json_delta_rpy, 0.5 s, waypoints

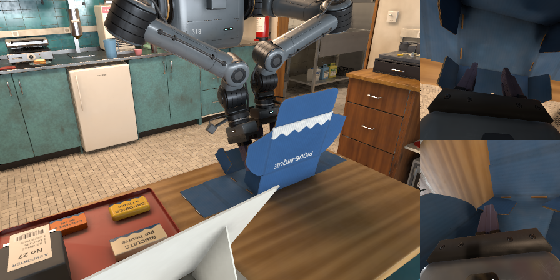R 475 -129 98, 44 1 -90, -90 0 -44, 0. L 374 22 91, 15 0 -99, 0 -100 0, 53. Base. Camera 1086 -636 537, -78 47 -41, 53 85 -2

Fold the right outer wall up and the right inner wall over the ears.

{"right": {"position": {"x": 0.1, "y": -2.5, "z": -8.4}, "rotation": {"roll": -0.4, "pitch": 0.5, "yaw": 0.2}}, "left": {"position": {"x": -26.6, "y": 51.9, "z": 30.0}, "rotation": {"roll": 0.5, "pitch": -19.9, "yaw": 0.2}, "grip": 0.48}, "base": {"forward": 0.0, "left": 0.4, "turn_left": 0.0}}
